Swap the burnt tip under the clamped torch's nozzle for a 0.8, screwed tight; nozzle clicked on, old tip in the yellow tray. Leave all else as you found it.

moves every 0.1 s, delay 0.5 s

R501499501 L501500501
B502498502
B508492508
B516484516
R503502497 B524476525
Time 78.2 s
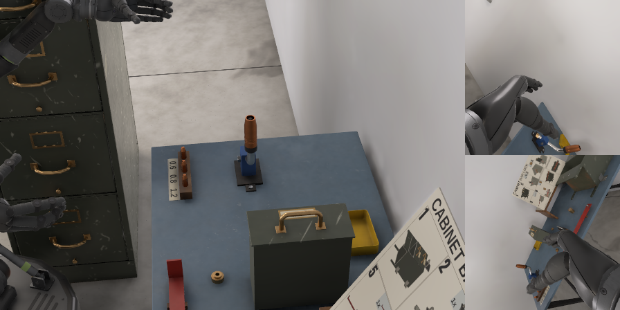C539 R412707497567506574569533436096t515488623i521606624m504606625r487607622l472604602e286699465 L449714655581508442443486419096t515512623i521394624m504394625r487393622l472396602e334757664

B532468532
B539462538
B544457544
B548454549
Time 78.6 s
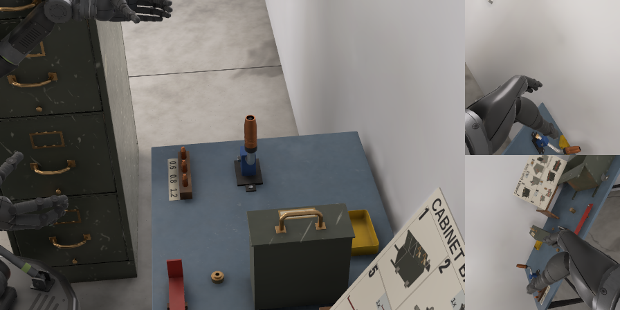C539 R414707498566506575570533436096t515488623i521606624m504606625r487607622l472604602e288699463 L449714656582508443444486418096t515512623i521394624m504394625r487393622l472396602e334757663

B551452551
B552452551
B552452551
B549453549
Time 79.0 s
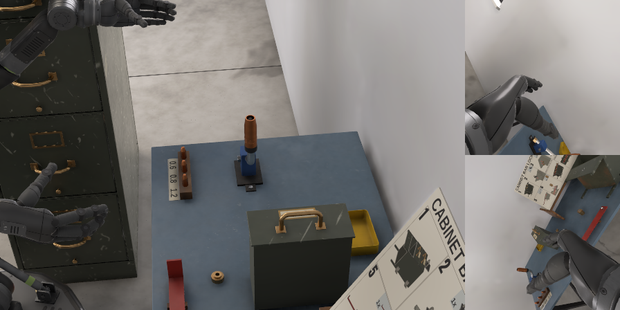C539 R433707490558506581575533443096t515488623i521606624m504606625r487607622l472604602e308699447 L453715651587508451452486413096t515512623i521394624m504394625r487393622l472396602e338757650

B546456546
B541460542
B535466536
B528472529
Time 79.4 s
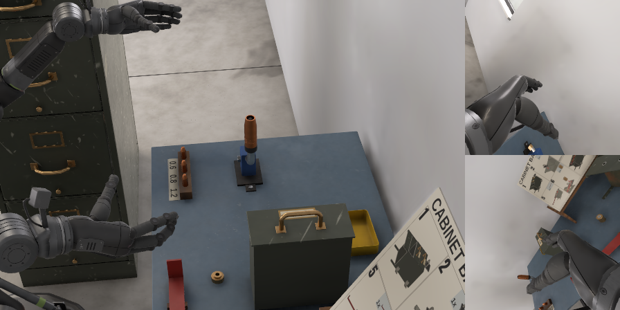C539 R462707483546505589583534455096t515488623i521606624m504606625r487607622l472604602e344699423 L458714645593508464465487407096t515512623i521394624m504394625r487393622l472396602e344757628

B521480520
B513487513
hold
hold
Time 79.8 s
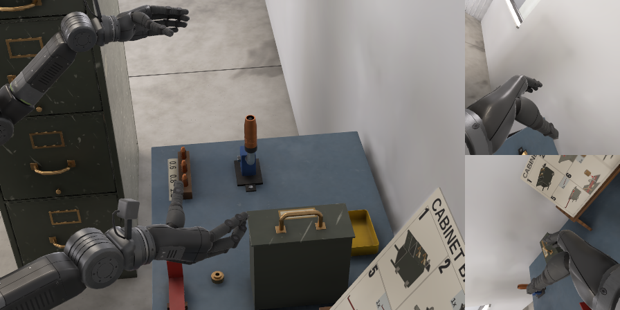C539 R489708481534506594588534466096t515488623i521606624m504606625r487607622l472604602e380699406 L464714641597508476477487403096t515512623i521394624m504394625r487393622l472396602e353757610

hold
hold
hold
hold
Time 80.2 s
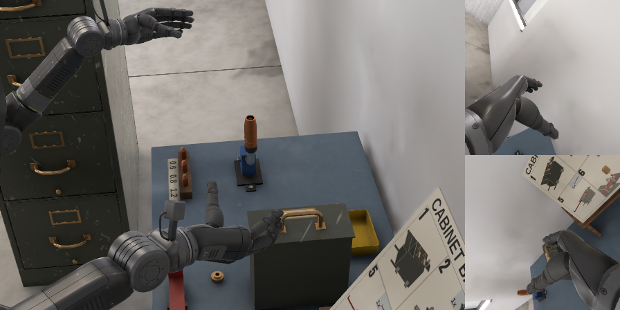C539 R500708481529506596589534471096t515488623i521606624m504606625r487607622l472604602e399700400 L467715640598508482483486402096t515512623i521394624m504394625r487393622l472396602e358757601

hold
hold
hold
hold
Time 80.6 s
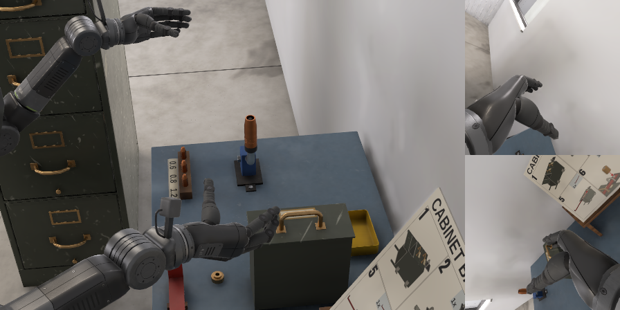C539 R499707482529506595590533471096t515488623i521606624m504606625r487607622l472604602e399699399 L466714641598508481483486402096t515512623i521394624m504394625r487393622l472396602e358757601

Li499500500m500510500r500504501
Li497500500m500534493r500524499l501512505
Li495500500m501555471r501558481l505543504
Li495500500m502549457r502560455l507563481
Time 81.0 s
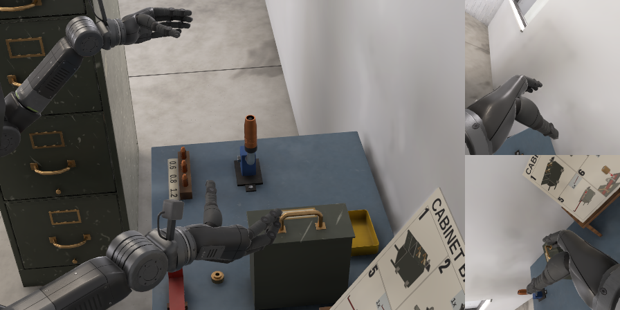C539 R499707481529506595589534471096t515488623i521606624m504606625r487607622l472604602e399699399 L466714640598508481483487402096t515512623i521394624m504394625r487393622l472396602e359757600

Lm502528461r502539451l505551456
Lm501508479r502512467l503523458
Lm500502492
Lm500500495l500498493
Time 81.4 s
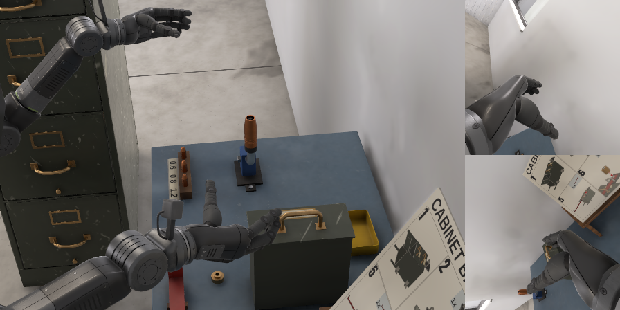C539 R499707482529506595590533471096t515488623i521606624m504606625r487607622l472604602e399699399 L466714640598508481483487402091t515512623i519394624m504417622r487409622l473403606e359757600

Lr500500498l500499496
R501500502t500503501i500497501m500497500r500497500l500498501 L502501501t500497501i500509502r500499496l500499496
R501500507498499500500t500508501i500492501m500491500r500491500l500494503 L509503501501503499500t500491502i500514502r500499496e498498510
R501500513497499500500t500512501i500489501m500488500r500488500l500492504 L520507500503506497500t500489501i500516501e499497517
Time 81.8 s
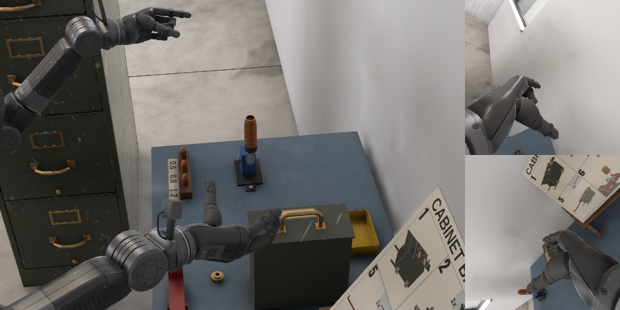C539 R499707482529506595590533471096t515488623i521606624m504606625r487607622l472604602e399699399 L466714640598508481483487402072t515512623i515395624m506456578r490461571l479462565e359757600

R501499522495498499500t500512500i500488500m500488500r500488500 L534512501505510495500t500489501i500512500e503495525
R501500530493498499500t500511500i500489500m500488500r500488500l500495502 L546516501506513493500t500490500i500511500e511493530
R502499538491497498500t500512500i500489500m500488500r500488500l501493503 L555519500508515491500t500490500i500512500e517488541
R503499542489497498500i500496500m500498500r500494500l501492503 L558520499508516491500t500490500i500512500
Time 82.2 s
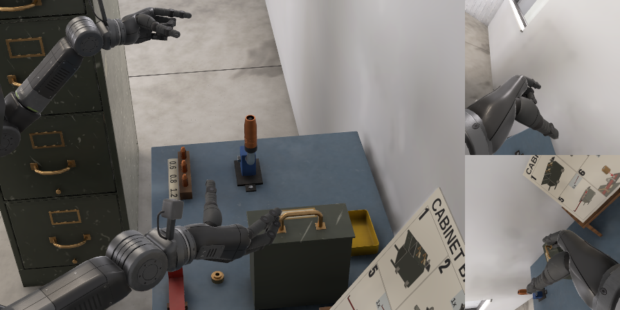C539 R499707482529506595590533471096t515489623i521604625m504605625r487605622l472603603e399699399 L467715640598508481482487402068t515511623i515400625m506456575r490460568l479461560e359757600

R503498546488496497500t502529496i500486499m500493499r500495500l500490502 L559520498509517491500t500490500i500512500
R502498547488496497500t500502500i500497500m500497500r500498500l500494501 L555516496509518493500t500491500i500505500
R501499547489496498500t501516497i500489499m500492499l500497500 L549512492510518496500t500491500i500506500
R501499546489496498500t499488501i500504500m500499500 L540505488511518499500t500491500
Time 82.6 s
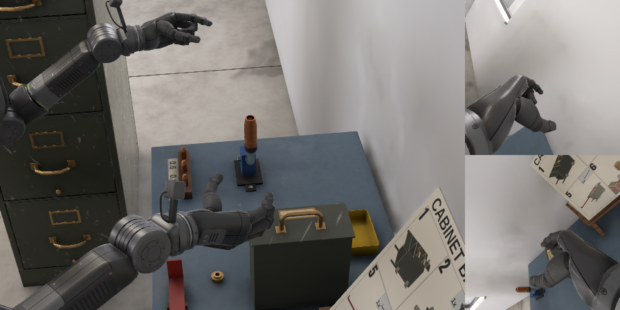C539 R499708490527512596591530471070t515504624i521589626m504589625r488589622l472595607e403707403 L480719639595503468468495405046t515497625i515417626m506456575r490460566l479461559e360755609

R501499546488496498500 L529498482512517503500t500498500i500502500
R501499546488496497500 L517492477513516507500t501485496i502517495m500500498r500500498l500500499
R501499545489496497500 L505486472513514511500t500497500i500501500m500500499r500500499l500501500
R500499544489496498500 L497481469513512513500t500491498i500507498
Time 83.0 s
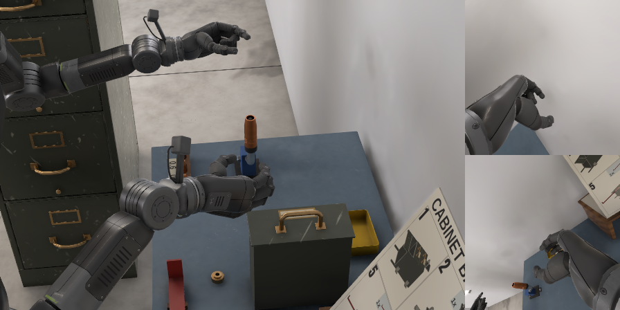C539 R501708508523526594593523471044t516521624i521579625m504582625r488583622l472585610e415718414 L502726636585497447448510415028t515485625i515428626m506456575r490460566l479461559e371746629

R500499544489497498500 L490477467512511514500t502478493i503517493m500500498r500499498l501500498
R500499545488497498500 L487476466512511514500t499501501i499495501m500500501r500500501l501500500
R500499546488496497500 L486476467513510515500t499507502l500500501
R500498545489496497500 L486477467513510515500
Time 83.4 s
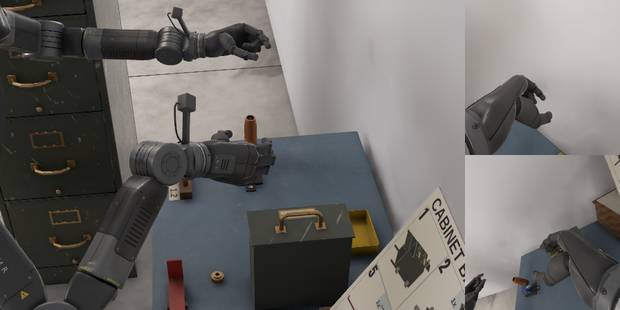C539 R501709526519540590595516473054t515513624i521581625m504581625r488583622l473584610e429722428 L512726628571510431430519431012t516474623i516439624m506456574r490460565l479461559e383727648

R500499544489496498500 L486477466512510515500
R500499542489497498500 L486477465512511514500
R500498537490497498500 L487478466512510514500
R500499530493498498500e510491533 L489480469511509512500
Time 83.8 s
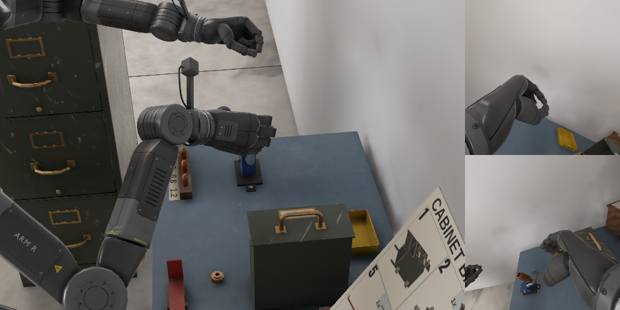C539 R502709543516553583597509476054t515512624i521582625m504581625r488583622l473584610e441721443 L508719616557533425418516445000t516465622i517442623m506456573r490460565l479461558e386707660

R500499522495498499500e506494525 L492484475508507510500
R499499515496498499500 L494489482506505507500
R499498507498499499500 L496494491
hold
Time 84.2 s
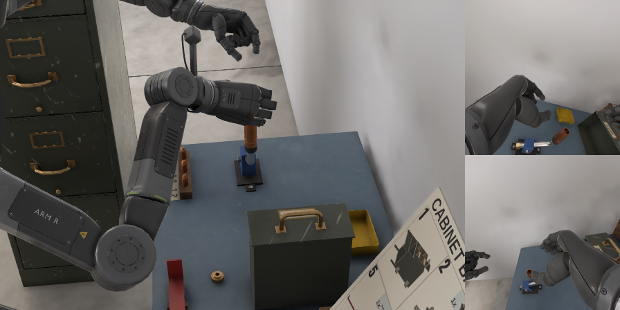C539 R503710560513565575598503480054t515512624i521582625m504581625r488583622l473584610e451717460 L503712604539555426409507458015t515474624i515433625m506456574r490460566l478461560e390688664

R499499499 L499498499500501500500
hold
hold
hold
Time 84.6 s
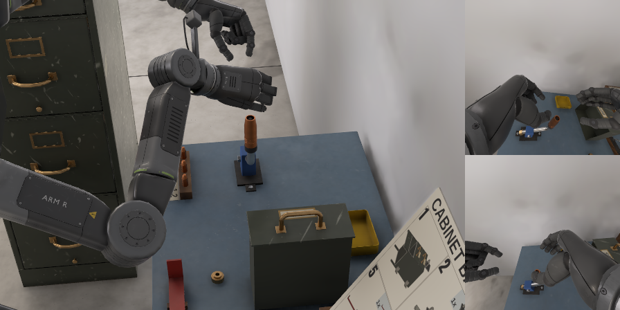C539 R503710569512570571598500483054t515512624i521582625m504581625r488583622l473584610e454713470 L499707596525566430406500466015t515475624i515432625m506456574r490460566l478461560e396682662

hold
hold
R498498497 L498498498
hold
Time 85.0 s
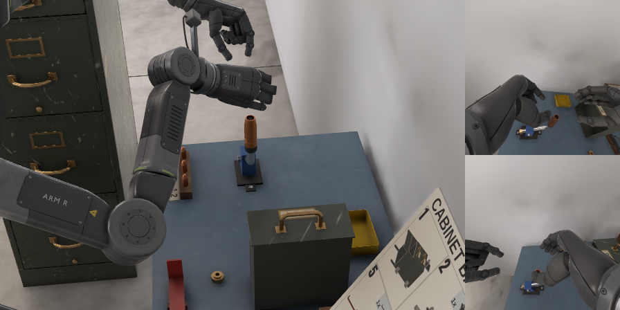C539 R503710569513570571598500482054t515512624i521582625m504581625r488583622l473584610e454713471 L499707596524567430406499467015t515475624i515432625m506456574r490460566l478461560e396682662

hold
L499498498
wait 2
R499501499e502498498 L500501499e500505500
R499507499e506497494 L500507499e501519499
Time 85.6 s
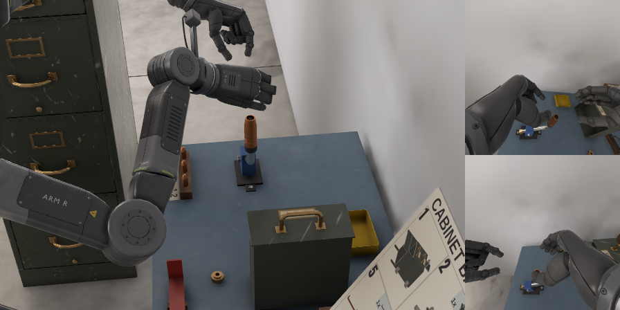C539 R503710569513570571598500482054t515512624i521582625m504581625r488583622l473584610e454713470 L499707596524567430406499467015t515475624i515432625m506456574r490460566l478461560e396682662

R500516499e509500491 L500517499e502534499
R500524499e510506491 L499525498e502544498
R500530499e509512491 L499530498e502547498
R500529498e508516493 L499529498e502544498
R500526498500500501500e507517495 L499526499e502540499
R499522499e507517498 L500522499500500500500e503536499
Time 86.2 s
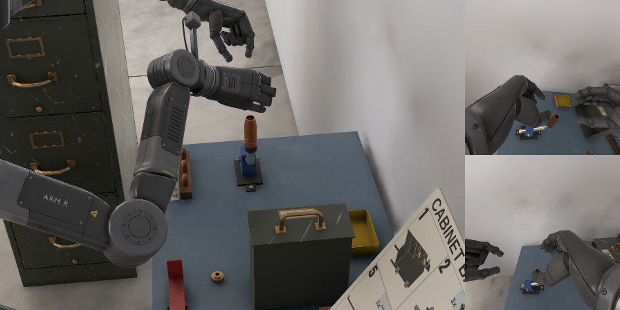C539 R503712569513570571598500482054t515512624i521582625m504581625r488583622l473584610e455712469 L499709596524567430406500467015t515475624i515432625m506456574r490460566l478461560e396684662

R499521499e507517498 L499521499e503534499
R499520499e508517498 L499520499e503533499
R499520498e508517498 L499520499e503534499
R499519499e509516498 L499519498e504536499
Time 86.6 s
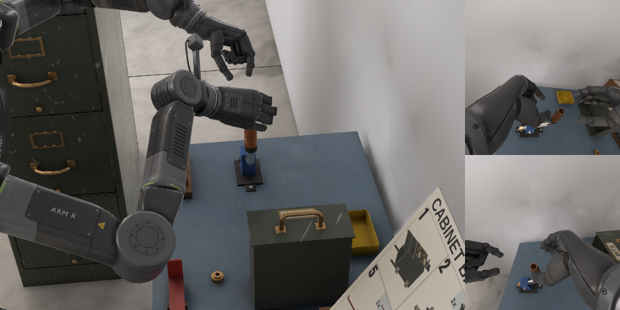C539 R503723569513570571598500482054t515512624i521582625m504581625r488583622l473584610e458717466 L499720595524567430406499467015t515475624i515432625m506456574r490460566l478461560e397701661

R498515499500500499500e510514498 L499515498e505536498
Re509506499 L498507498500500499500e505530498
L498500499e503518498
hold
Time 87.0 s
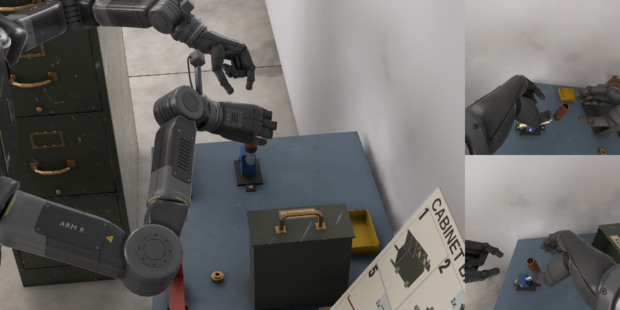C539 R503732569512570571598501482054t515512624i521582625m504581625r488583622l473584610e461723465 L499729596524567430406499467015t515475624i515432625m506456574r490460566l478461560e398715661

L499498499
hold
hold
R500505502t500504500i500497500m500497500r500497500l500498500
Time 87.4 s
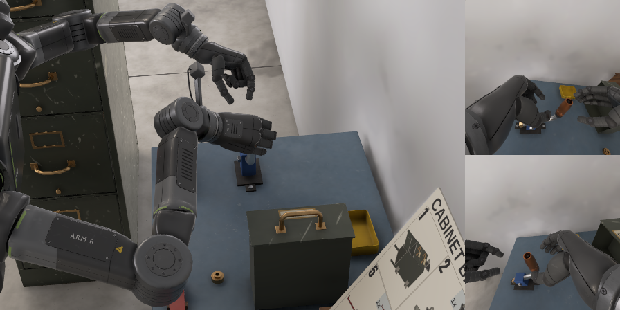C539 R503737569513570571598500482054t515512624i521582625m504581625r488583622l473584610e465728464 L499734595524567429406500467015t515475624i515432625m506456574r490460566l478461560e400728660

R500510506t500506500i500495500m500496500r500495500l500496500
R500515510i500495500m500496500r500495500
R501516512t500504500i500495500m500496500r500495500l500497500
R502514511t500503500i500495500m500496500r500495500l500497500
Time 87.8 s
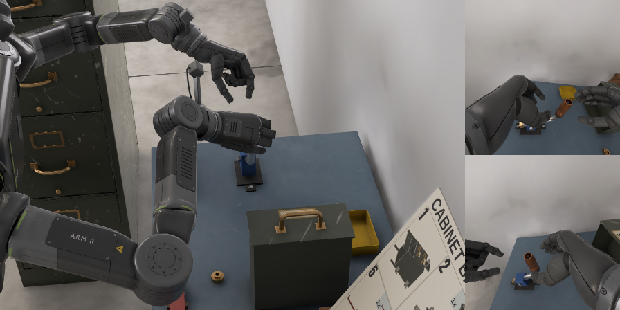C539 R503737569513570571598500482054t515512624i521582625m504581625r488583622l473584610e465728464 L499734596524567430406500467015t515475624i515432625m506456574r490460566l478461560e400729660

R501512509t500503500i500495500m500496500r500495500l500497500
R500509507t500503500i500496500m500496500r500495500l500497500
R500507506t500503500i500496500m500496500r500495500l500497500
R500504504t500504500i500496500m500496500r500495500l500496500
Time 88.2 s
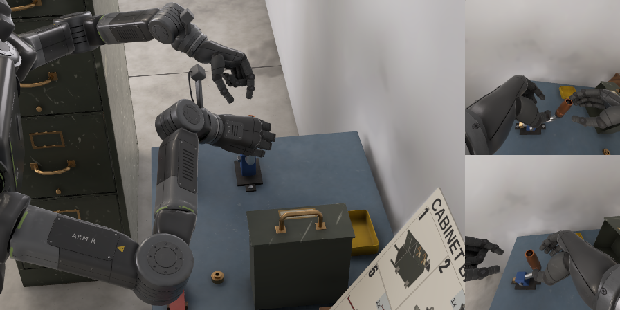C539 R503741572513570571598500482045t515517624i521577625m504577625r488578622l473581610e465730466 L499734596524567430406500467015t515475624i515432625m506456574r490460566l478461560e400730660

Ri500496500m500496500r500495500l500496500
Rt500504500i500496500m500496500r500495500l500496500
Rt500504500i500496500m500496500r500495500l500496500
Rt500504500i500496500m500496500r500495500l500496500
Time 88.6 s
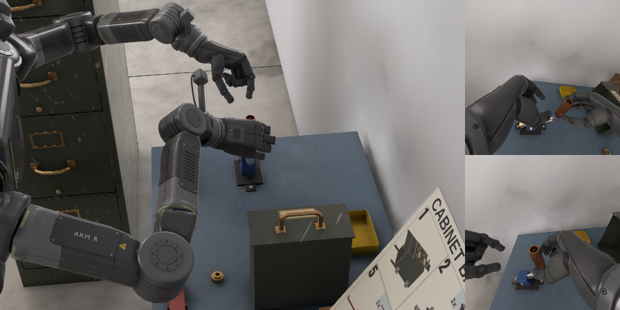C539 R504746576513570571598500482035t515521624i521571625m504572625r488571622l473576610e464733470 L499734596524567430406500467015t515475624i515432625m506456574r490460566l478461560e400730660

Rt500504500i500501500m500496500r500495500l500495500
Rt500504500i500501500m500496500r500495500l500495500
Rt500505499i500496499m500499500r500498500l500493500
Rt501517495i500489497m500496498
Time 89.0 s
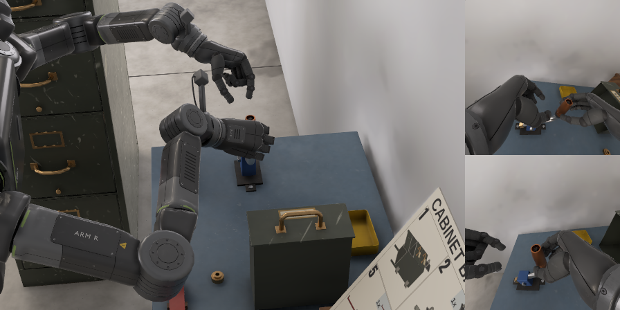C539 R504747576513570571598500482028t515525624i521567625m504568625r488565622l472572610e464733470 L499734596524567430406500467015t515475624i515432625m506456574r490460566l478461560e400730660

Rt501519494i500488497m500495498
Rt502521492i499487496m500494497
Rt502523492i499486496m500493498
Rt502524491i499484495m501492497r500499500l500499500
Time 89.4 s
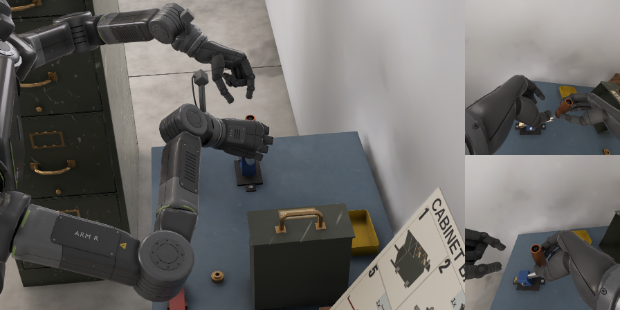C539 R504747576513570571598500482023t515528625i521567626m504565625r488559622l472566610e464733470 L499734596524567430406500467015t515475624i515432625m506456574r490460566l478461560e400730660

hold
Rt503525491
Ri499484495m500491497
Rt503526490i499483495
Rt503527490
R500498499t503528489i498483494
R500495500i498482494
R500491501t504529488
R500487500t505531487i499481493m501490496
R500484499t506532486
R499481498
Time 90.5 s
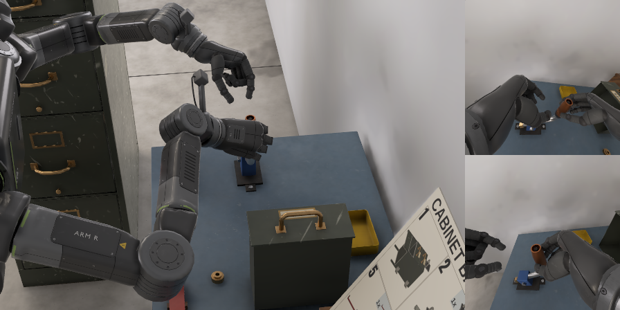C539 R504747576513570571598500482019t515530624i522565626m504564625r488559622l472561610e464733470 L499734596524567430406500467015t515475624i515432625m506456574r490460566l478461560e400730660

R499481497
R499489497
hold
Ri498479492
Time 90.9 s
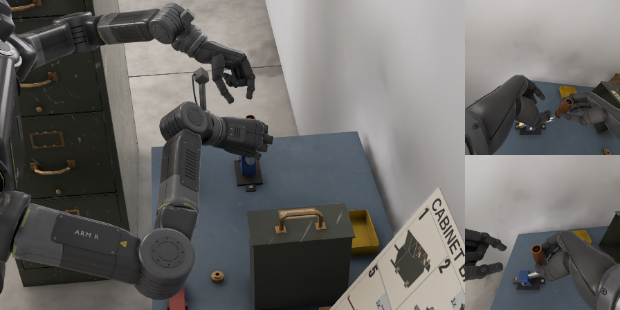C539 R504746577512570570598501482019t514530624i521564626m503564625r488559622l472561610e465732471 L499734596524567430406500467015t515475624i515432625m506456574r490460566l478461560e400730660

hold
R499498499
hold
hold
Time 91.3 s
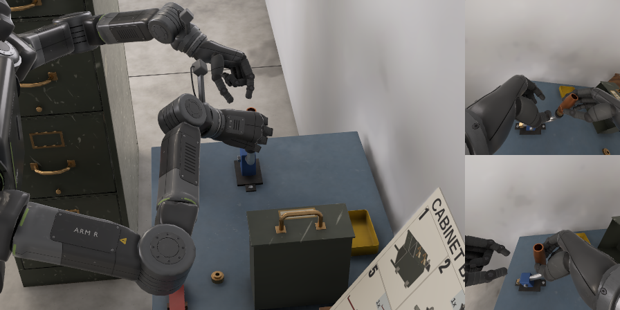C539 R504741576513570571598500482019t516531624i522565626m504564625r488559622l472561610e465729471 L499734596525567430406500467015t515475624i515432625m506456574r490460566l478461560e400729660

R499498499
hold
hold
R499489499t502526490i499482494m500491497
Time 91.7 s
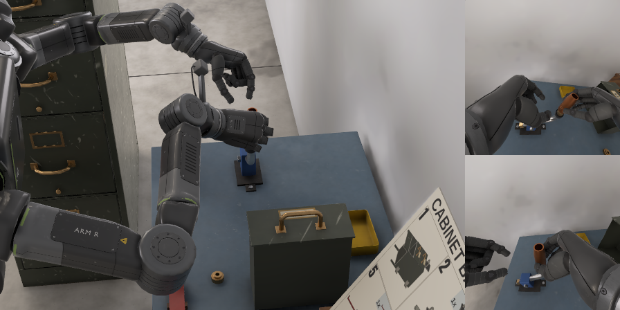C539 R504741576513570571598500482019t516531624i521565626m504564625r488559622l472561610e465729471 L499734596524567430406500467015t515475624i515432625m506456574r490460566l478461560e400730660

R499479499t502522492i500484494m500492497
R499465499t501520493i500485495
R498460497t501518494i500486495m501493497
R496460486t501517495i499487496
R493471473t502516495m501494498 L499499498
R491486455i499488497 L499500496498500499500
R488498445i499489497 L500502493495500498500
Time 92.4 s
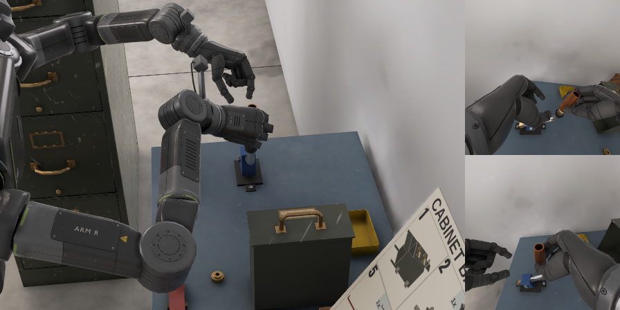C539 R504737576513570571598500482019t516531624i521565626m503564625r488559622l472561610e466727471 L499734596524567430406500467015t515475624i515432625m506456574r490460566l478461560e400730660

R486510440t501516495 L501504490491500497500
R486517442 L503506487487500495500
R487522445 L504509485484500494500
R488521450t502515496 L504510484483500494500
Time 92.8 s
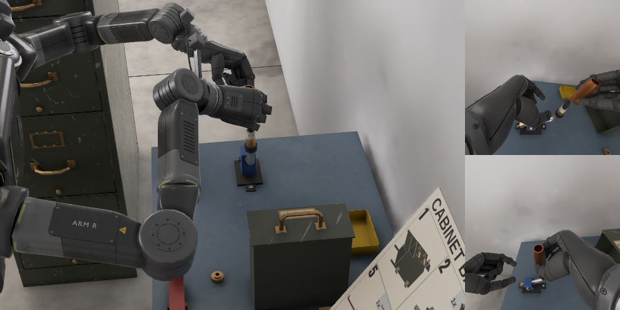C539 R503724572513570571598500482020t515530624i522564625m504564625r488559622l472561610e468720469 L499734596524567429406500467015t515475624i515432625m506456574r490460566l478461560e400730660

R490516460 L504509484484500494500
R493510473 L504508484486500495500
R496505486 L505509482491500497500
L506508481
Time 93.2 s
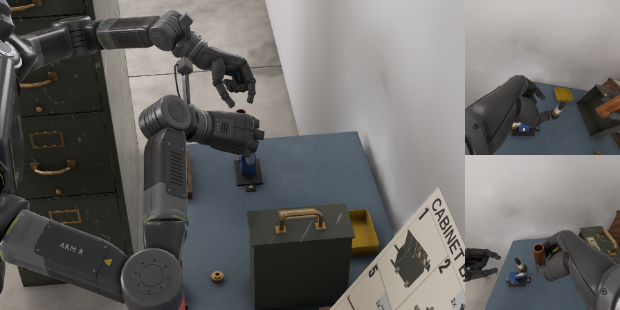C539 R498727548513570571598500482020t515530624i522565626m504564625r488559622l472561610e459724442 L500736591527555421406500467015t515475624i515432625m506456574r490460566l478461560e398735659

L505506483499499499500
L503503487
L501501493
hold
